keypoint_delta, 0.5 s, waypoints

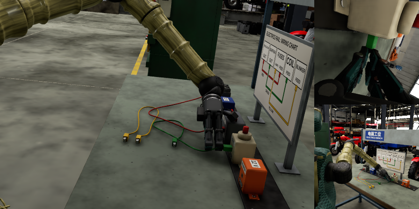R 209 432 983, -2 50 -86, -10 -86 -50, 7. Camera 477, 3 32 95, 100 -9 0

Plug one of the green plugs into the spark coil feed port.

R500498500503535521496468481
